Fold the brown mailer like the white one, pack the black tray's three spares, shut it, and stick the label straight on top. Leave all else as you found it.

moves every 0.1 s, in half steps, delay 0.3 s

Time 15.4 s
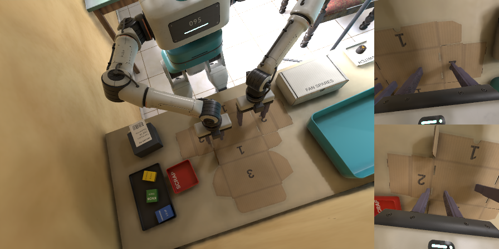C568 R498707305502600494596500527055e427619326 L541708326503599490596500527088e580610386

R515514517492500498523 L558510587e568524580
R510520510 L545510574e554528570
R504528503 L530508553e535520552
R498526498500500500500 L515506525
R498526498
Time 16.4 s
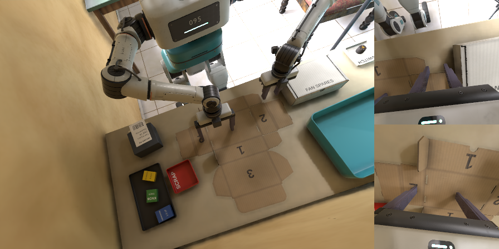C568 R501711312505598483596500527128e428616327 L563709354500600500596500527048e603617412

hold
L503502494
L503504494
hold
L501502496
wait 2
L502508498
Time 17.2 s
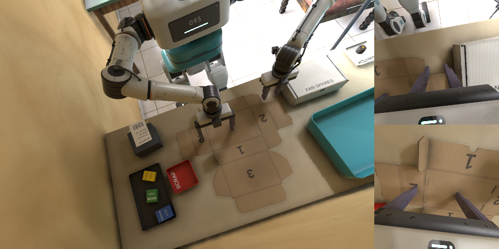C568 R501711312505598483596500527128e428617327 L563709353500600500596500528048e603617412

L504516499
L500520498
L496520497
L491514494
L487504493500502502500
L487498493498500512500
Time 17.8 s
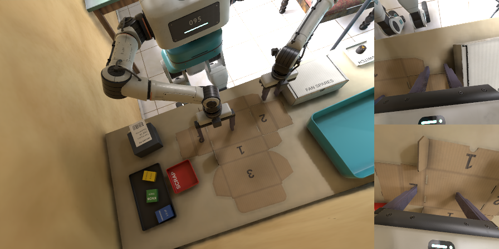C568 R501711312505598483596500527128e428617327 L563712353500600500596500528048e603618411

L491490494493500523500
L489484494490500533500
L485480493489500537500
L479480492491500537500
L474480489491500535500e513520535
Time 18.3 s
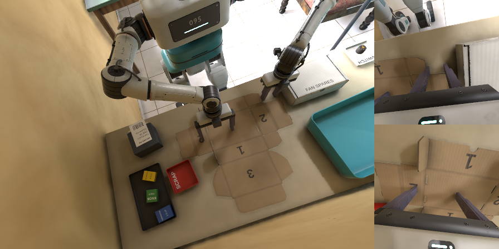C568 R501711312505598483596500528128e428617327 L562711353490599497596511527046e605620414

L465480483493500523500e504504511
L456482477497500507500
L451486478502500490500
L451488480506500479500
L447494481510500471500
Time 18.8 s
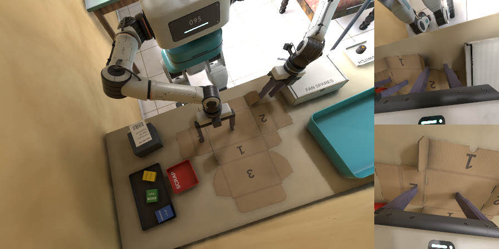C568 R501711312505598483596500528128e428617327 L556705351464593490589537525047e610625424

L445500481510500467500
L449516482508500469500e427458406
L454530483507500475500
L468540488505500483500
L481544492504500491500
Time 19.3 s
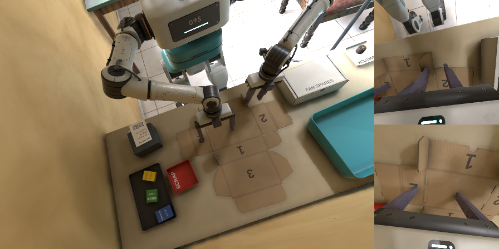C568 R501711312505598483596500528128e428616327 L541703346488599496595513527047e599615405

L493530495503500496500
L501512494
L511500476
L525488456500500500500
L551488439e500504498
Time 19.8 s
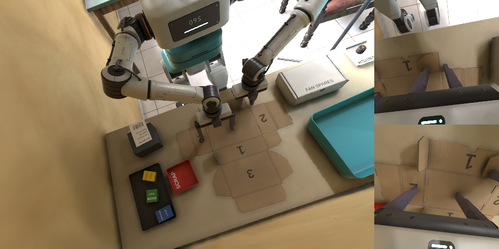C568 R501711312505598483596500528128e428617327 L535710344500600500596500527047e586613390

L571490438e507508503
L586496444e513514507
L593502453
L596506456
L595506453
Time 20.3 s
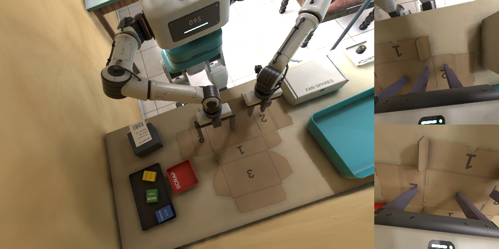C568 R501711312505598483596500527128e428616327 L547708332500600500596500527048e587615390

L583510441
L567516429e472530466
L546516434
L526514448
L510518469
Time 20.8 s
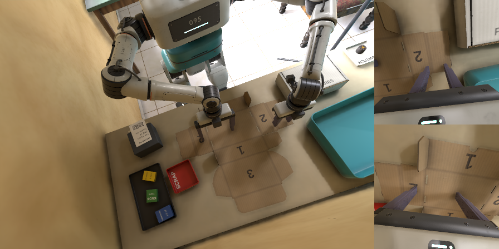C568 R501711312505598483596500527128e428616327 L571709318499600500596501527048e589622389

L498520487
L491514492
L487506493
L487498493496500511500
L491490494493500523500
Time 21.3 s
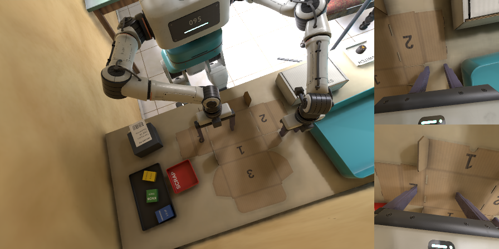C568 R501711312505598483596500527128e428616327 L576713309500600500596500527048e582629382

L489484494492500531500
L485482493491500535500
L479482492489500537500
L473482491489500535500e521512516
L463480491493500523500
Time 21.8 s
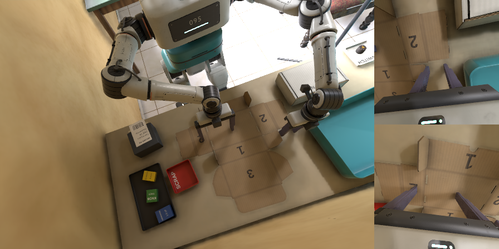C568 R501711312505598483596500527128e428616327 L574710308483599495595517527047e586631385

L451482490498500508500
L447486488504500491500
L448490484508500479500
L445496481510500471500
L443502481508500467500
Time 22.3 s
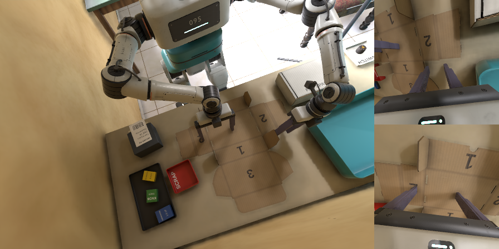C568 R501711312505598483596500527128e428616327 L565704307466593490590536526047e590632388

L449516482508500469500
L456530485509500473500e427498457
L470542488508500481500e439508468
L481546492504500491500
L493532495501500496500
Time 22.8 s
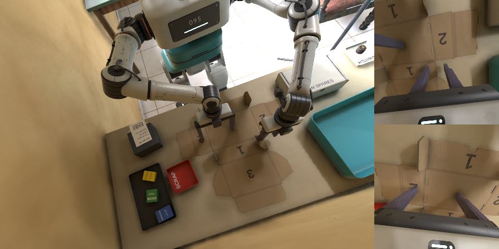C568 R501711312505598483596500527128e428616327 L551705303493600497596508527048e575626378

L498512498
L498502508
L497494524
L497488546
R498524498 L499482557500498500536
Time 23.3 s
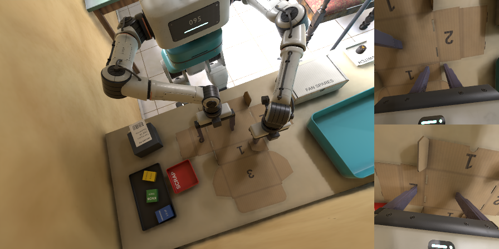C568 R501711312505598483596500527128e428617327 L547710302500600499596500528047e566628373

R498504500 L497476544502484500500
R503480507500500500460 L498468520502468500500e509466516
R519464538502500500460 L496454509502452500500e498462512
R537458572504500501460 L494444511500440502500e498460512
R542466588504500501460 L497454504500436502500e495470507
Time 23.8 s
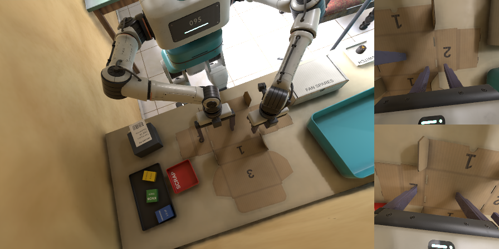C568 R501711312505599484596500527128e428616327 L546705313500600500593500536054e576620379

R542470588504500501460 L504468491502434500500e486482499
R542476590502500500460 L508482479502434500500e480494490
R539480593502500500460 L511492474500436500500e478500486
R538484595502500500460 L514496470500436500500
R541484594500500500460 L513498466500436500500
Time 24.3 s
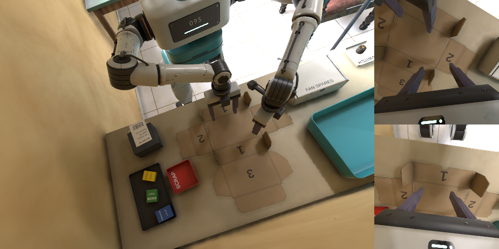C568 R511701332504599486596500527088e436610330 L546694313500600500559500581084e574611382

R548488587500500500460 L513500464500436500500
R554492578502500500460e568492538 L515500466500438500500
R559500554502500500460 L512500472498448500500
R556506527500500498460 L510500478498460498500
R538506512 L507500485498474500500
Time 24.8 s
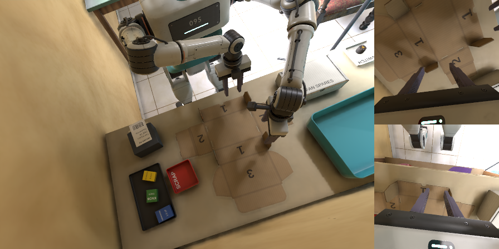C568 R523697357503599486596500527048e453605338 L550692304500600501501499600084e568614377

R520502504500500498469 L502500492500486500500
R508500502
hold
hold
hold
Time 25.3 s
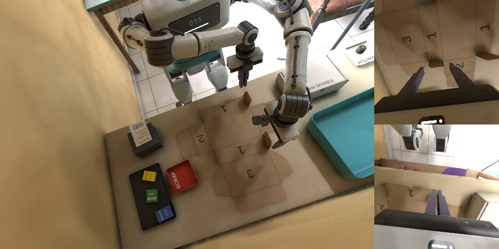C568 R533697363504599487596500527002e465607344 L551692300500600500472500596084e563617374

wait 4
L500500502
L499500504
hold
hold
hold
R503520493 L500532502
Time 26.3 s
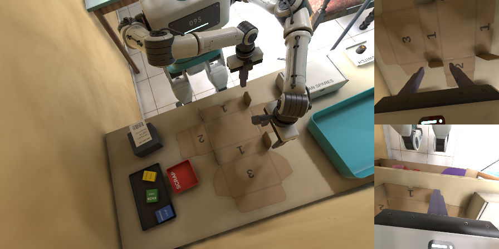C568 R533697363504599487596500527000e465607344 L551692300500600500473500596084e563617374

R505538487 L500560502
R505538487 L500560500
R504526491 L500540502
R502512492 L497520507
R502502490 L496506509
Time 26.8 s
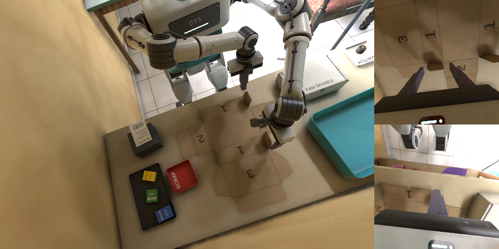C568 R534702361504599487596500527000e466609344 L551700301500600500473500596084e564620374

R505490487494500499500 L498490510
R505478483486500497500 L497482514
R507474477483500495500 L494478519
R508476471481500494500 L491476525
R509478465481500494500 L490478529
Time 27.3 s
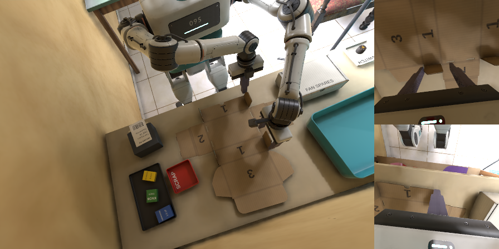C568 R535703359504599484596500527000e466611343 L551703302500600500473500596084e566621374

R510482461481500494500 L490482531
R508488459480500496500 L490486533
R508492461482502497500 L490490531
R505498473488502498500e501512494 L494496521
Re497538475
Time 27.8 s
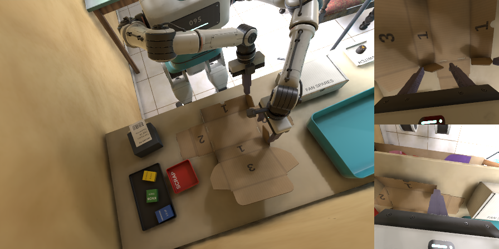C568 R537697352510595469596499528000e466605346 L549697308500600499473501596084e571614378

Re495558464
Re494562466
Re496562471
R502508490498500500500e494554476 L496504509504500501476
R505506476492500498500e500530490 L494502521
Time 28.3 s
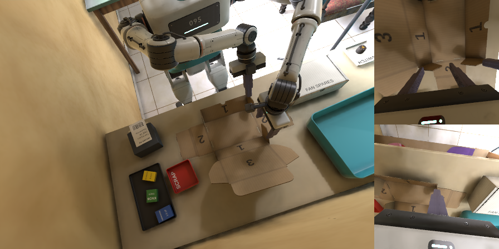C568 R538696349511592463596500527000e466610343 L548695311500600498473502596084e573611381

R507504467486500497500e500508498 L492500529
R509504463484502497500 L492502529
R508504467485502495500 L493506527
R508502469485500495500 L493508523
R508504469484500497500 L494510521
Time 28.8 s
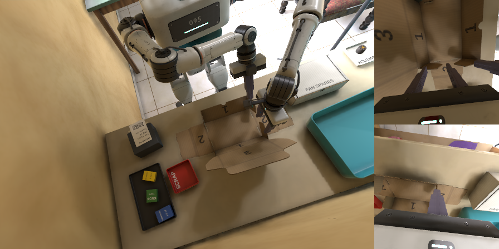C568 R539695345513589456596500527000e466619339 L547694315500600499473501596061e575609383

R506508471486500497500 L496514522
R505510476490500498500 L496514520
L497514518
R500512492 L495516517
L495522515
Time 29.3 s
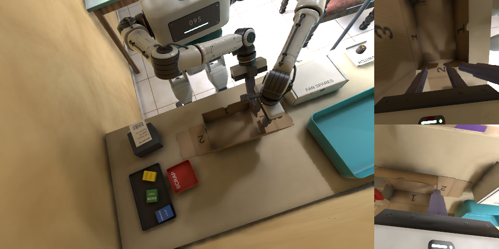C568 R541694338516582445596500527000e467618341 L546695320500600499473501596060e577608385

R496508497 L495526515
R487496514 L495528513
R470480531502500500540
R448466537508500502540
R426466526515500505540
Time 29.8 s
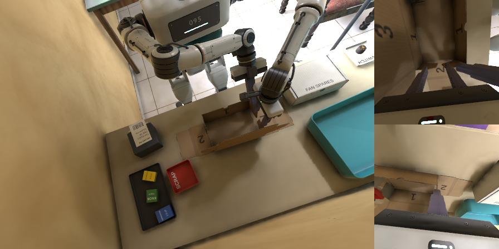C568 R540694338516581444596500527000e467617341 L545695321500600498473502596059e578607386

R411476505527500509540
R403486485533502510540
R398490478535502511540
R399492476534500513533
R404494469535500511500
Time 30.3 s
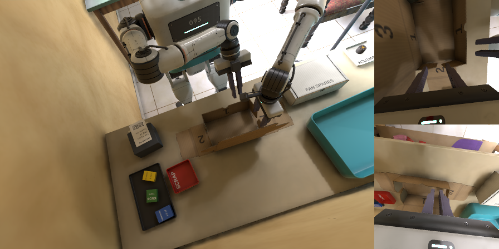C568 R522686344513589456596499527025e454612335 L545695321500600499473501596059e578607386

R410500458531500510500
R418506441521500508500
R426510429513500505500
R431512423509500504500
R434514422509502506500
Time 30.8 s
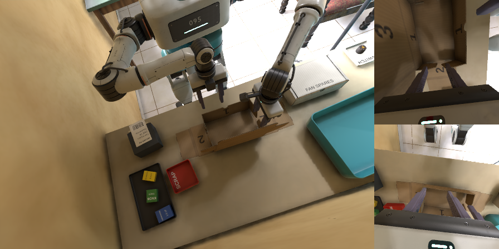C568 R496685335505599484596499527069e422618326 L545695321500600499473501596059e578607386

R436514420509502506500
R436514420507500503500
R436516422507500503500
R433520426507500503500e466512510
R429532433506500503500e465510512
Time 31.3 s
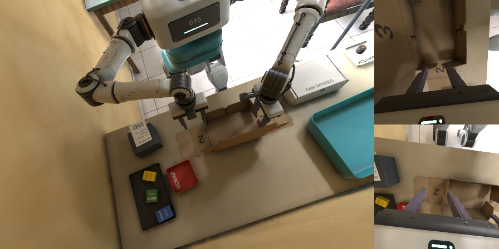C568 R477688314502600495596500527069e403625327 L545695321500600499473501596059e578607386

R428542443 Le498502498
R425552455
R429556466
R440552482500500500500
R458540494
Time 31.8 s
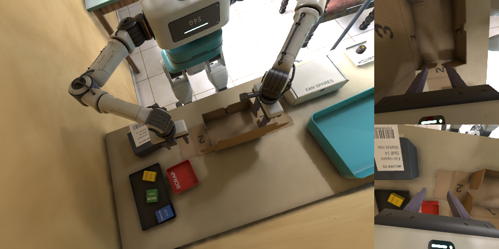C568 R457697296500600500596500527069e392629331 L545695321500600499473501596059e578607386

R476526499
R490512500
R496504497
hold
hold
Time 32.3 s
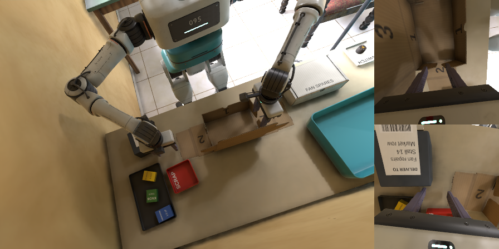C568 R444707293500600500596500527069e383634335 L545695321500600499473501596059e578607386

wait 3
R502500498
hold
hold
R522488502500500500460
R543472508500500500460
R562458518500500500460
R572454528
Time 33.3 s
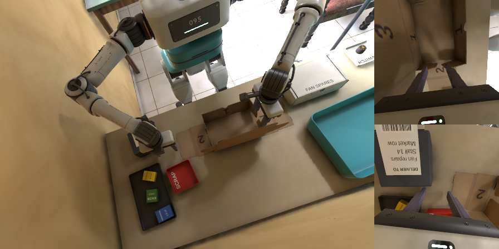C568 R444707293500600500596500527069e382635335 L545695321500600499473501596059e578607386

R574456541
R569460552502500500460
R568462560502500500469
R568466560500500500500e545474488
R572478559e553476488
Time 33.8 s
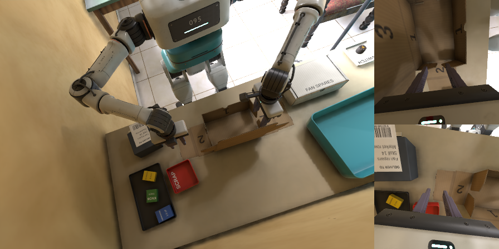C568 R461697299500600500596500527031e392630330 L545695321500600499473501596059e578607386

R575490555
R568514548
R554534535
R532538512
R514528492 L500526510
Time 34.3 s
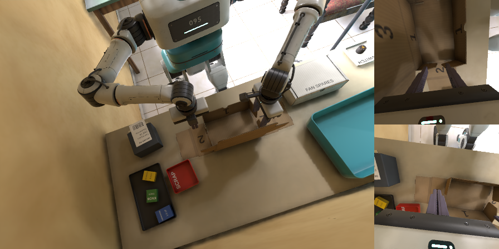C568 R480689316500600499596500527000e406625327 L545695321500600499473501596059e578607386

R506522481 L500522512
R504526478 L498518512504500501505
R501526482 L498514508
R500522490 L498508508
L499510506
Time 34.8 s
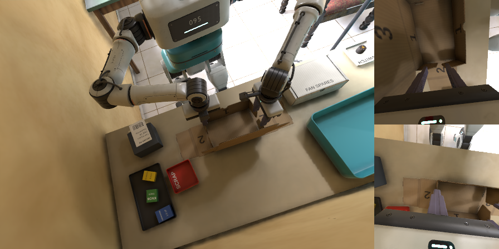C568 R488695319500600500596500527000e414627325 L545695322500600498473502596059e578606386

L502514502
L502520500
R496512501 L502528500
R490492498 L502528500
R480472490502500502540 L502528498
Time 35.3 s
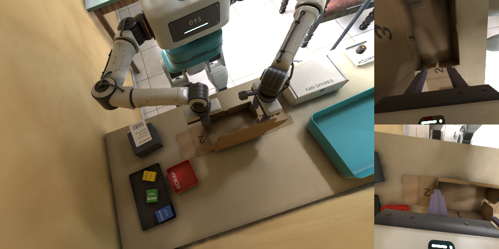C568 R489696316501600499596500527000e414628325 L545696323500600499473501596063e579606387

R458470465500500500540
R431486444500500500540
R419502437502500500540
R416512439502500500540e440506515
R418526441500500500540e442508517
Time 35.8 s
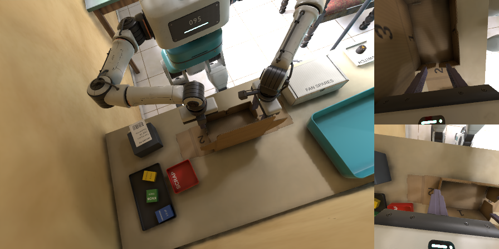C568 R484692313500600499596500527000e410627325 L544696324500600498472501596063e579606387

R419538445500500502531
R420546452
R423548458
R436548473
R453544489
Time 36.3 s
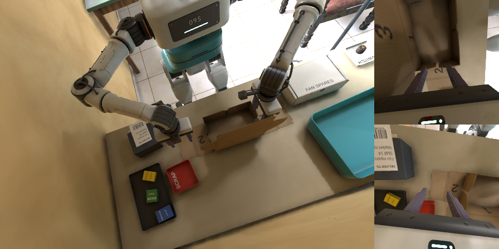C568 R461696298500600500596500527069e393630330 L544696324500600499472501596063e579606387

R472530497
R486516497
R496508499500500500500
hold
hold
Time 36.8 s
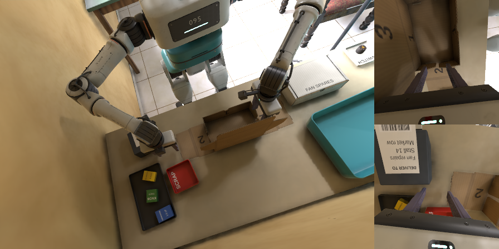C568 R445707293500600500596500527069e384635334 L544696324500600499472501596063e579606387

R501502496
R501504496
R504518503500498500500
R505532507500496500500
R505530505
R506520501
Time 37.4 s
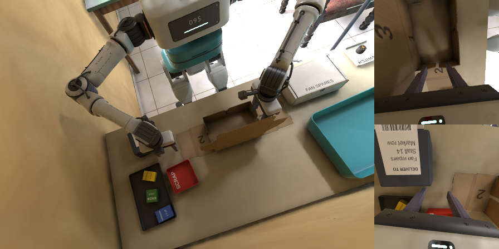C568 R445708293500600500596500527069e383635335 L544696324500600499472501596063e579606387

R510510500
R514502501
R512486500
R508472500
R501482496
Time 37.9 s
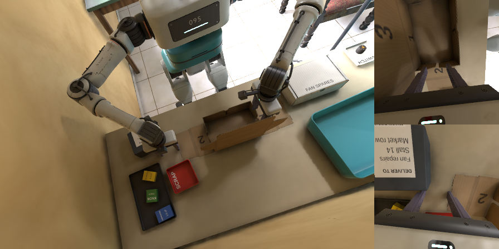C568 R446713295500600499596500528069e383637335 L544696324500600499472501596063e579606387

R491504492
R491522492
R501530496
R510520500
R514506503502500498500
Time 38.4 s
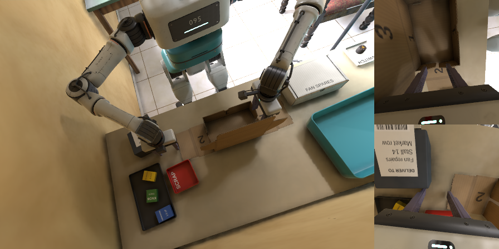C568 R445710294500600500596500529069e383636335 L544696324500600499472501596063e579606387

R514496503504500489500
R512486502509500475500
R516480501512500462500
R520478502515500452500
R526472505517500446500e457510532
